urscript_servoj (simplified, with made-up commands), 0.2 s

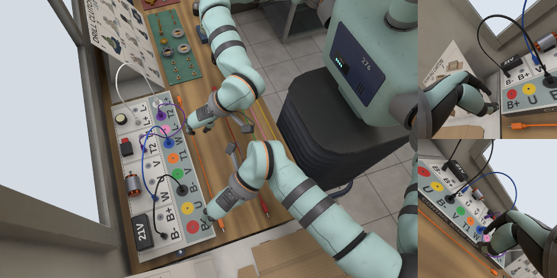R joints 107 34 -83 102 95 -112 131, 530 -3 133, 2 -15 -99, 100 -9 4, 11, tips 13 23 104, 13 56 105, 6 36 62. L joints 87 66 -74 119 77 -109 139, 564 216 121, 19 4 -98, -87 -46 -18, 11, tips 13 -23 104, 13 -57 106, 5 -36 62. Torso joints 181. Base. Camera 589 328 746, -11 -44 -89, -95 30 -3
right: servoj([1.8625, 0.5940, -1.4480, 1.7810, 1.6638, -1.9600, 2.2924])
right: rq_move(221)
right: set_thumb([0.013, 0.023, 0.104])
right: set_index([0.013, 0.056, 0.105])
right: set_middle([0.006, 0.036, 0.062])
left: servoj([1.5166, 1.1555, -1.2948, 2.0769, 1.3404, -1.9015, 2.4227])
left: rq_move(221)
left: set_thumb([0.013, -0.023, 0.104])
left: set_index([0.013, -0.057, 0.106])
left: set_middle([0.005, -0.036, 0.062])
set_torso([0.181])
set_base([0.000, 0.000, 0.0000])

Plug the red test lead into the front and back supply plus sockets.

right: servoj([1.8832, 0.6534, -1.5322, 1.9064, 1.7273, -2.0402, 2.3379])
right: rq_move(220)
right: set_thumb([0.013, 0.023, 0.105])
right: set_middle([0.005, 0.037, 0.062])
left: servoj([1.5469, 1.1354, -1.3467, 2.1314, 1.4201, -2.0253, 2.4187])
left: rq_move(222)
left: set_index([0.013, -0.057, 0.105])
set_base([0.000, 0.000, 0.0003])
